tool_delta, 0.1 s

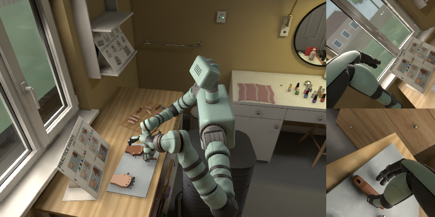R -123 1119 1054, 0 100 0, -10 0 -99, 33, tips 13 16 104, 17 62 105, 4 61 105. L -104 681 687, -37 91 19, 80 42 -42, 81, tips 13 10 103, 18 -89 104, 3 -90 105. Base. Camera 1930, -2 58 82, 100 3 0

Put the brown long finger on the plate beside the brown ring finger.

R500502500500500500501t500500500i500501501m500500500 L500500500t500500500i500500500
